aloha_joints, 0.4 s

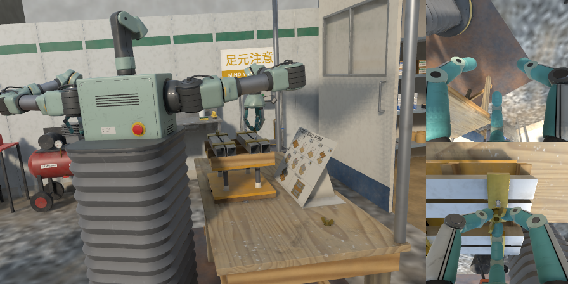R joints 107 71 -102 109 -119 112 15, 426 -398 283, 0 2 -100, -97 22 0, 12, tips 0 -15 147, 13 7 146, -11 7 146. L joints 89 82 -71 121 -130 132 90, 349 422 314, 0 0 -100, -15 99 0, 68, tips 0 42 147, 36 -21 147, -36 -21 147. Torso joints 428. Base. Camera -1031 -499 537, 96 20 -21, 19 -98 -7
[1.551, 1.423, -1.246, 2.109, -2.262, 2.311, 1.575, 0.48, 0.000, 0.042, 0.147, 0.036, -0.021, 0.147, -0.036, -0.021, 0.147, 1.871, 1.231, -1.774, 1.905, -2.070, 1.946, 0.258, 0.09, 0.000, -0.015, 0.147, 0.013, 0.007, 0.146, -0.011, 0.007, 0.146, 0.428, 0.000, 0.000, 0.000]

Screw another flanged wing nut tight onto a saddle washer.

[1.551, 1.423, -1.246, 2.109, -2.262, 2.310, 1.575, 0.48, 0.000, 0.041, 0.147, 0.037, -0.021, 0.147, -0.037, -0.021, 0.147, 1.815, 1.246, -1.776, 1.928, -2.087, 1.878, 0.298, 0.00, 0.000, -0.002, 0.140, 0.005, -0.002, 0.141, -0.002, -0.004, 0.139, 0.428, 0.000, 0.000, 0.000]
